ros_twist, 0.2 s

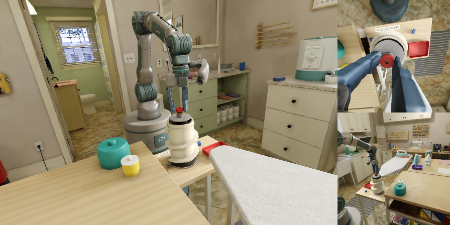R 487 -131 255, 1 -1 -100, 63 78 0, 32. Camera 947 -611 481, -71 62 -34, 68 73 -9

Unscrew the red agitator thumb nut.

twist: {linear: {x: -0.032, y: 0.012, z: 0.000}, angular: {x: 0.00, y: 0.00, z: 2.23}}
gripper: {position: 0.022}
